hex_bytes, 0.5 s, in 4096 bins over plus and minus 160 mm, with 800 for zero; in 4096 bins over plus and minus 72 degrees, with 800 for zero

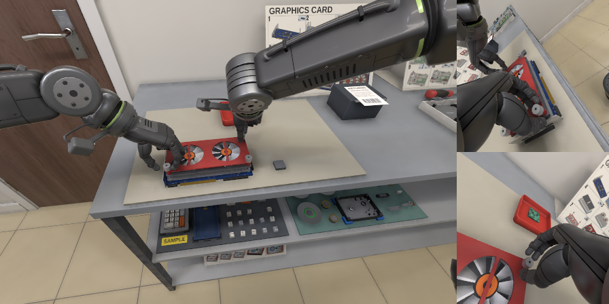R 34 319 385, 1 100 -1, 15 1 99, 22, tips 13 22 104, 20 56 105, 6 56 105, -8 35 50, -18 33 46. L -135 320 282, -2 100 -1, -97 -2 -25, 22, tips 13 -22 104, 20 -56 105, 5 -57 106, -9 -35 50, -18 -34 45. Base. Camera 387, 0 71 71, 100 0 0

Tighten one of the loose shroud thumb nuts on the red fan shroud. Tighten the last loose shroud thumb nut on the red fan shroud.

7F38047FB8017FD1E4B927F27FF8028008008008008008008017FB8228047FC80F8107F57F67FF80A1EAB948008008008008008008008008008027FF8288057FF818800800800
